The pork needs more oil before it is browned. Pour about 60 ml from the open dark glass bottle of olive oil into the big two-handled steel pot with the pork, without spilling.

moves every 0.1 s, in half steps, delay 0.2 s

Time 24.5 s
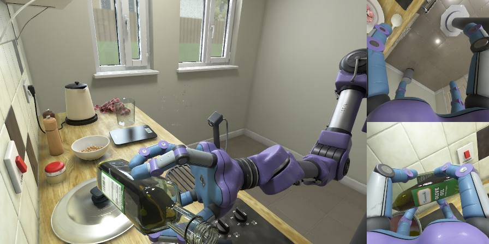C522 R485556313406495467483593532073t500454677i542491676m494547677r455513676 L688510271500600500444500583195t500610679i610500679m500390679r390500679

hold
hold
R502498500503500505500
R502498500508500508500i462509481r543487480
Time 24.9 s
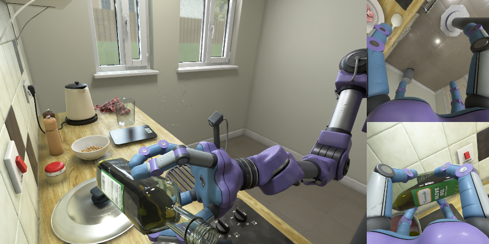C522 R485556313406494467483593533073t500454677i542491676m494547677r455513676 L688510271500600500444500583195t500610679i610500679m500390679r390500679

R500500500514500512500
R500498502517500514500t500527488i463509481m508457479r542487480
R500498500519500517500t500527489i463509482m508458480
R500498500519500517500t500526489i464509483m508458481r541487481
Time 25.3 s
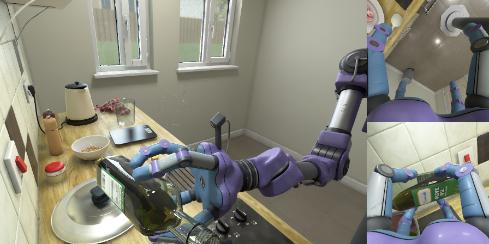C522 R485556313406492466479590537073t500454677i542491676m494547677r455513676 L688510271500600500444500583195t500610679i610500679m500390679r390500679

R500498500515500514500m506458481
R500498500510500509500m506459481r540487482
R500496500505500505500i465509483m506460481
Rt500525490i466509484m506460482r539487483
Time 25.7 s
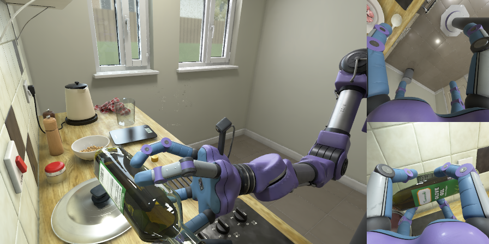C522 R485556313407486465470582548073t500454677i542491676m494547677r455513677 L688510271500600500444500583195t500610679i610500679m500390679r390500679

Rm506461482r538487483
R502498500500500500500t500524490i467509485m506462483
R502498500497500497500
R500498500492500492500t500523491i468509486m507463484r537487484
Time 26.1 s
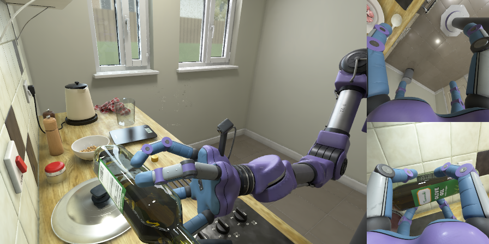C522 R485556313408485465468581550073t500454677i541491676m493547677r454513677 L688510271500600500444500583195t500610679i610500679m500390679r390500679

R500496500484500488500i469509486
R500494500479500483500r536487485
R502494500474500479500m507464485
R502494500471500476500
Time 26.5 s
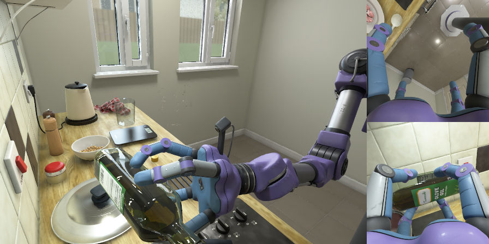C522 R485556313407488465472585545073t500454677i542491676m493547677r454512677 L688510271500600500444500583195t500610679i610500679m500390679r390500679

R500496500471500475500t500522491i470509487r535488485
R500494500471500475500t500522492m507465486r535488486
R501494502471500476500
R503496505469500476500t500521492i471509488r534487487
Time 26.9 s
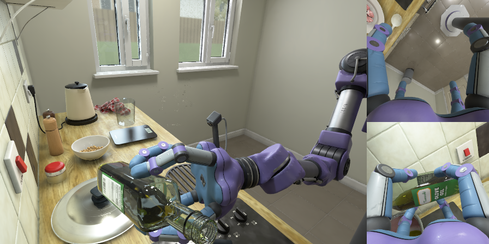C522 R485556313406496467486595529073t500454677i542491676m493547677r454512677 L688510271500600500444500583195t500610679i610500679m500390679r390500679

R503496513469500476500i472509488m506466486r533487487
R503494521471500475500t500519493i474509490m507468488r531487488
R505494530471500475500t500518493i475509490m507470488r530487488
R506494536471500475500t500517494i476509491m507470489r529488489
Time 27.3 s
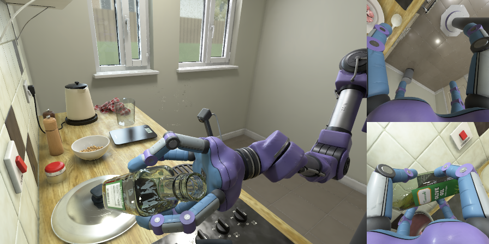C522 R486556314406507466507600503074t500454677i542491676m493547678r454513677 L688510271500600500444500583195t500610679i610500679m500390679r390500679

R507496541471502476500i477509491m506471489r528487490
R506496545471502476500t500516494m506472490r527487490
R508496543469500474500
R508494545469500474500i478509492m506473491r526488491
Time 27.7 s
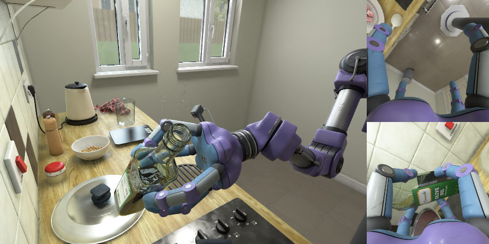C522 R487556322408517464525595482074t500454678i542491677m494547678r454513677 L688510271500600500444500583195t500610679i610500679m500390679r390500679

R507496541471500476500t500516495
R506498536471500476500
R503496530471500476500
R503494523473500477500t500514495i480508493m506475491r523487492
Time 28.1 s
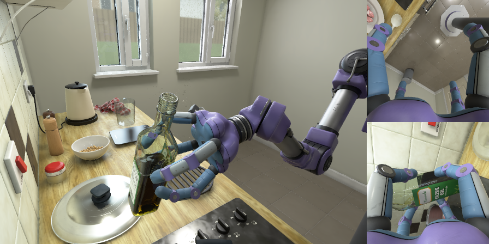C522 R489556330412525459542582462074t500454678i543491677m494548678r454513677 L688510271500600500444500583195t500610679i610500679m500390679r390500679

R503496515478500480500t500512496i482509494m505478493r521487494
R502496509483500486500i483509495m506478493r520487494
R501496502490500491500i484509495m506479494r519487495
Rt500511496i485509495m506480494r518487495
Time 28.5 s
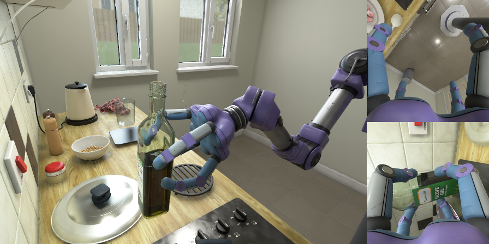C522 R489556335417531453554565447075t500454678i543491677m494548678r454513677 L688510271500600500444500583195t500610679i610500679m500390679r390500679

R500498500t500510497i486509496m505482495r517487496
Rt500509497i487509496m505483495r516487496
Rt500508497i488509496m505484495r515487496
Rt500507498i490509497m505485496r513488496
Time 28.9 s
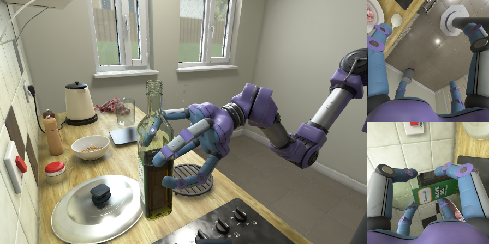C522 R489556335418532452557561444075t500453678i543491677m495548679r454513678 L688510271500600500444500583195t500610679i610500679m500390679r390500679

R502496500498500500500m505486496r512488497
Rr513488497
Rr512488497
R500498500i491509498
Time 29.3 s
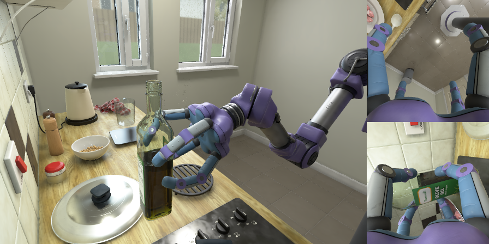C522 R489556335418532452557560444076t500453678i544491678m495548679r454512678 L688510271500600500444500583195t500610679i610500679m500390679r390500679

Rt500507498m505487497
hold
Ri491509498r511488497
Rt500506499i492509498m505488497r510488498
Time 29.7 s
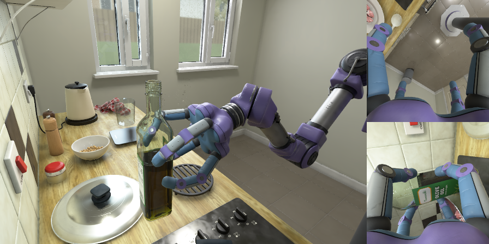C522 R489556335418532452557560444076t500453678i544491678m495548679r454512678 L688510271500600500444500583195t500610679i610500679m500390679r390500679

Ri493509498m505489497
Rt500505498i494509498m505490497r508488498
Rt500503499i496509499m505492498r507488499
Ri497509500m505493498r505488499
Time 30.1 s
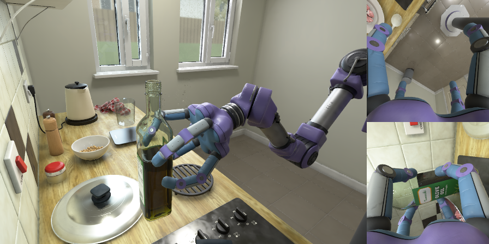C522 R489556335418532452557560444076t500453679i544491678m495548679r454512678 L688510271500600500444500583195t500610679i610500679m500390679r390500679

R502498507t500509497i488509497m505484495r514488496
R506498518t500518494i475509491m505472490r527489490
R509498541t500526490i465508484m505462483r537488484
R511496564500502502500t500525490i466509484r536488484
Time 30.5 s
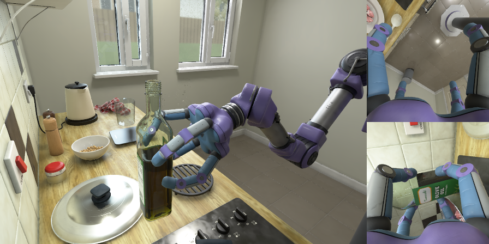C522 R489556336418532452557560444076t500452679i544491678m495548679r454512678 L688510271500600500444500583195t500610679i610500679m500390679r390500679

R514496586500506502500t500522491i469509486m505465485r533487486
R519500601500508500500t500520492i472510488m505468487r530486488
R519502608500512500500t500518493i475510490m505471489r527486490
R521502610500516500500t500517493i476510490m505472489r526486490
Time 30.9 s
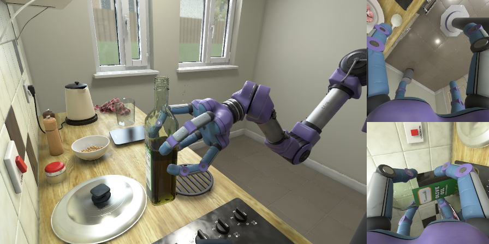C522 R492556348417531453555560443073t500454678i543490678m495547679r455513678 L688510271500600500444500583195t500610679i610500679m500390679r390500679

R521504608500520500500t500517494i477511491m505473490
R521504610500524500500r525486491
R519508609502526500500i476511490m504472489r526486490
R519508608502530500500
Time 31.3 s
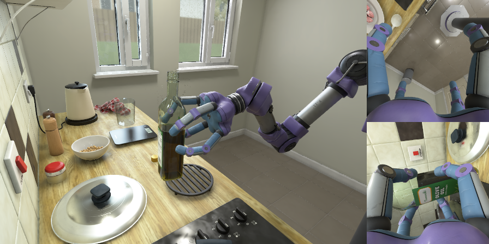C522 R496557371413531462549560437074t500454678i543490678m495547679r455513678 L688510271500600500444500583195t500610679i610500679m500390679r390500679

R519510608500534500500
R518512605500538500500
R516514603502540499500
R516514596502540499500
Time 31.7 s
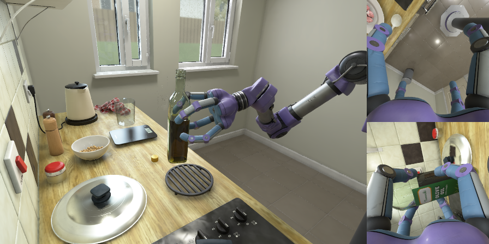C522 R500559394407532481535560428074t500454679i543490678m495547679r455513678 L688510271500600500444500583195t500610679i610500679m500390679r390500679

R515514590502540500500
R515518584502540500500
R514520577502542500500i476512490r526485490
R511520575502542500500
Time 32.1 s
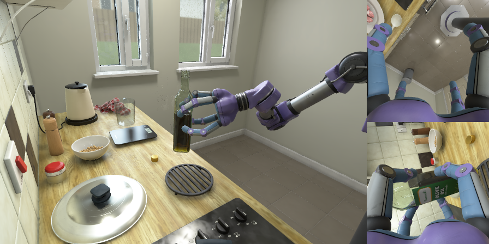C522 R503563414405532507515561422074t500454679i543490678m495547679r455513678 L688510272500600500444500583195t500610679i610500679m500390679r390500679

R510522570500542500500
R511524566500542500500
R512528562502540500500
R510534560502540499500
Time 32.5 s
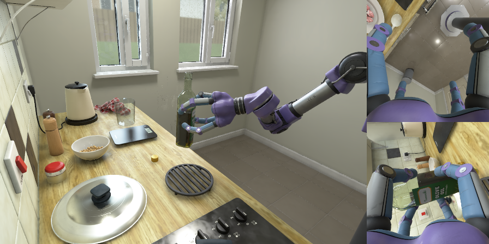C522 R506568430411532533493561421074t500454679i543490678m495547679r455513678 L688510271500600500444500583195t500610679i610500679m500390679r390500679

R508546560502538499500
R507560555502532500500
R508564543502522500500
R506556526r526484490
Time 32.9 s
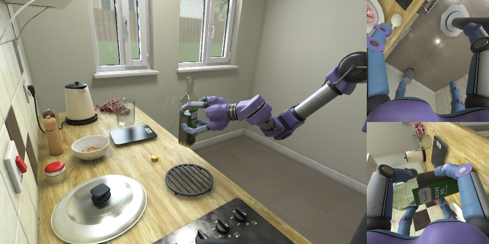C522 R508575443423532555472561426074t500454679i543491678m495547679r455513678 L688510271500600500444500583195t500610679i610500679m500390679r390500679

R503542511
R501532504
R502522500
R500514498
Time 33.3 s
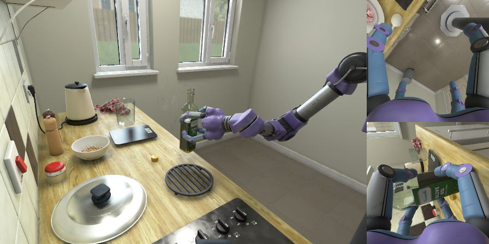C522 R509587450429532563465561429074t500453679i543491678m495547679r455513678 L688510271500600500444500583195t500610679i610500679m500390679r390500679

hold
R500500500
R502498500
hold
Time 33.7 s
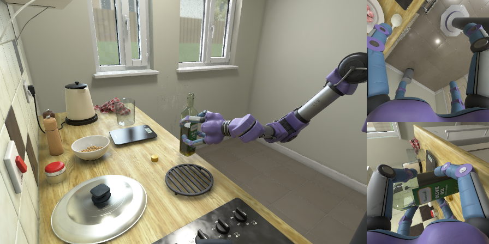C522 R509591450429532563465561429074t500453679i543491678m495547679r455513678 L688510271500600500444500583195t500610679i610500679m500390679r390500679

Ri476513490r526483490
R500500500t500512496i482507494m504480494r519489494
Rt500504499i495503499m501494499r506496499
Rt500499500i501500500m500501500r499500500
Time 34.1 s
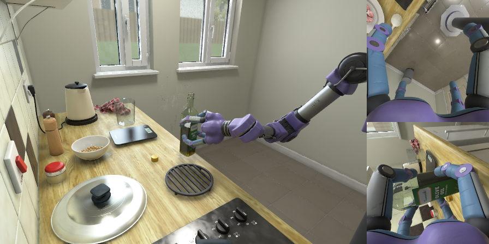C522 R509591450429532563465561429074t500453679i543491678m495547679r455513678 L688510271500600500444500583195t500610679i610500679m500390679r390500679

Rt500497500i503500500m500503500r497500500
Rt500495500i506501500m501505500r494499500
Rt500482499i521505500m504518499r480495499
Rt500475499i528509500m505521499r477489500
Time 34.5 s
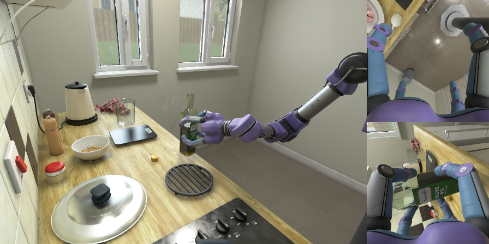C522 R509591450429532563465561429079t500451679i545489678m494549679r453514678 L688510271500600500444500583195t500610679i610500679m500390679r390500679

Rt500484499i519508500m504515499r483490500
Rt500495500i508505500m502507500r493493500
Rr499497500
R500500498t500494501i508501501m501508501r492498501
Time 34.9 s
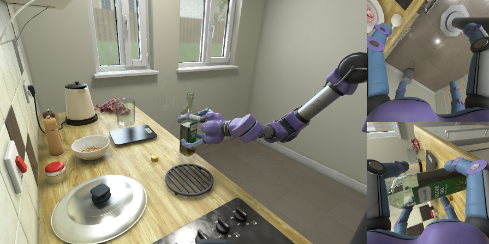C522 R509591450429532563465561429120t500428678i569498678m499568679r432504679 L688510271500600500444500583195t500610679i610500679m500390679r390500679

R505500495t500481500i519501500m501520500r480499500
R511498490499500498500
R521494480499500496500t500489500i512500500
R532490471498500493500
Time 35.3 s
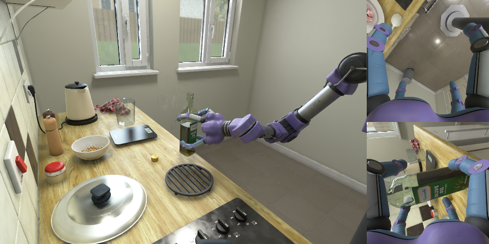C522 R510591450429532563465561429137t500421679i578500679m500578680r422500679 L688510271500600500444500583195t500610679i610500679m500390679r390500679

R545486459496498491500
R552480453495498488500
R558472448495500488500
R561466445493500486500
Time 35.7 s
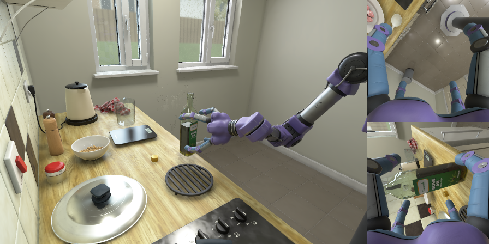C522 R516589444430536561469562428160t500410679i590500679m500589679r411500679 L688510271500600500444500583195t500610679i610500679m500390679r390500679

R561460443493500486500
R558456446495500486500
R552454453495500488500
R542458461496500491500
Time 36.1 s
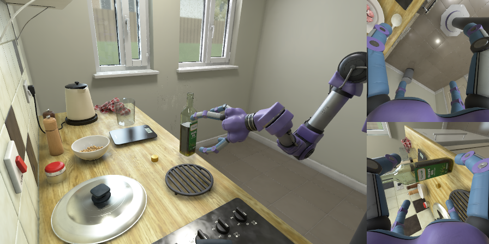C522 R529583432433546559475561425160t500410679i590500679m500590679r411500679 L688510272500600500444500583195t500610679i610500679m500390679r390500679

R529470474498500493500
R516482483499500496500
hold
hold
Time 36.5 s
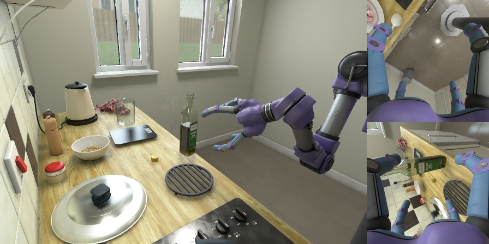C522 R538575424437552557480560423160t500410679i590500679m500590679r411500679 L688510271500600500444500583195t500610679i610500679m500390679r390500679

R500500500
hold
hold
hold
